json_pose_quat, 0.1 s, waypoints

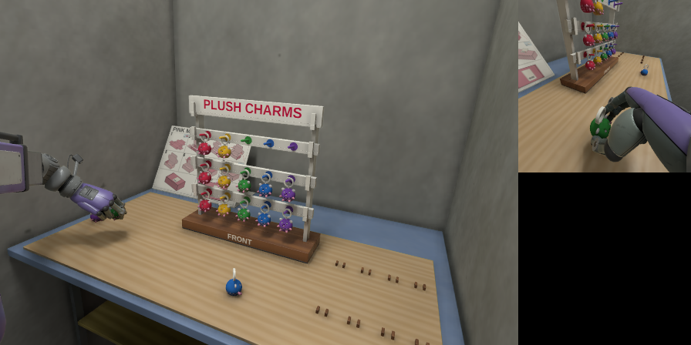R 578 292 93, 55 12 -83, 20 -98 -1, 31, tips 15 21 121, 24 68 122, 6 67 122, -8 28 66, -17 30 58. Base. Camera 16 -500 515, 84 46 -30, 49 -87 4
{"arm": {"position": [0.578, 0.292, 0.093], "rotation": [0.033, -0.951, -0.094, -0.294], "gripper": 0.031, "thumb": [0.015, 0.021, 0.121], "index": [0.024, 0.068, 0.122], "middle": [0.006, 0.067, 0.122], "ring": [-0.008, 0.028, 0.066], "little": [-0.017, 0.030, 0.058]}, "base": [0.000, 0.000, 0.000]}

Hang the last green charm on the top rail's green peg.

{"arm": {"position": [0.596, 0.246, 0.122], "rotation": [0.028, -0.950, -0.087, -0.299], "gripper": 0.017, "thumb": [0.016, 0.031, 0.119], "index": [0.023, 0.064, 0.122], "middle": [0.006, 0.062, 0.121], "ring": [-0.008, 0.028, 0.065], "little": [-0.017, 0.031, 0.057]}}
